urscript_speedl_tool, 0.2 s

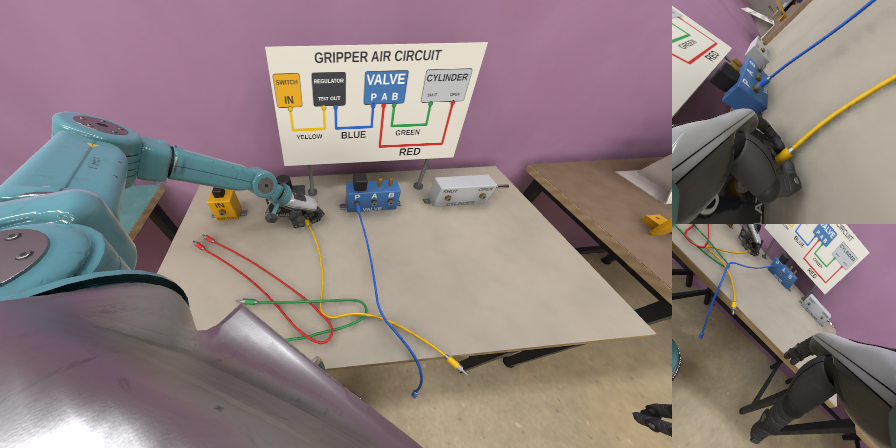R 464 431 -56, 0 100 0, -16 0 99, 96, tips 15 -12 123, 21 106 124, 4 106 125. L -91 551 479, 0 100 0, -92 0 -40, 10, tips 17 -29 106, 18 -65 108, 7 -43 74. Base. Head 34 49. Camera 1408, 0 75 66, 100 0 0

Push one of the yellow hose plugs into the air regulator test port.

speedl(in_tool([0.000, 0.000, 0.000, 0.00, 0.00, 0.00]), a=5) # right
rq_move(0) # right
set_thumb([0.000, 0.000, 0.000]) # right
set_index([0.000, 0.000, 0.000]) # right
set_middle([0.000, 0.000, 0.000]) # right
speedl(in_tool([-0.001, 0.001, 0.010, 0.00, 0.00, 0.00]), a=5) # left
rq_move(230) # left
set_thumb([0.000, 0.000, 0.000]) # left
set_index([0.000, 0.000, 0.000]) # left
set_middle([0.000, 0.000, 0.000]) # left
set_base([0.000, 0.000, 0.00])
set_head([0.00, 0.00])
